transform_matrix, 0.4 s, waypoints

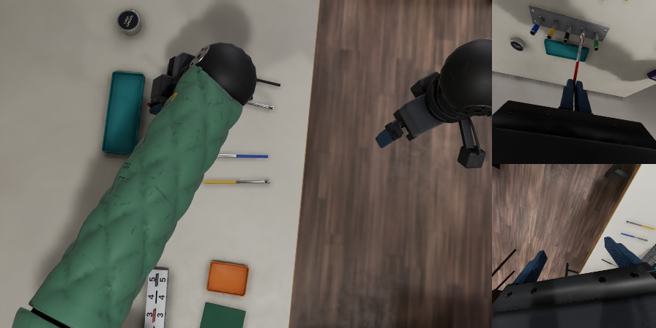R 717 -303 247, 0 0 -100, 0 100 0, 110. L 940 55 231, 32 45 -83, -82 57 0, 5. Camera 675 36 967, 15 -9 -98, -46 -89 1
right matrix: -1.000 0.000 -0.002 0.717 0.000 1.000 0.000 -0.303 0.002 0.000 -1.000 0.247; gripper: 0.110
left matrix: -0.472 -0.822 0.317 0.940 -0.687 0.569 0.452 0.055 -0.552 -0.004 -0.834 0.231; gripper: 0.005

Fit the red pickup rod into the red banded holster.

right matrix: -1.000 0.000 -0.001 0.717 0.000 1.000 -0.001 -0.303 0.001 -0.001 -1.000 0.247
left matrix: -0.385 -0.822 0.419 0.938 -0.561 0.569 0.601 0.064 -0.733 -0.004 -0.681 0.225; gripper: 0.000
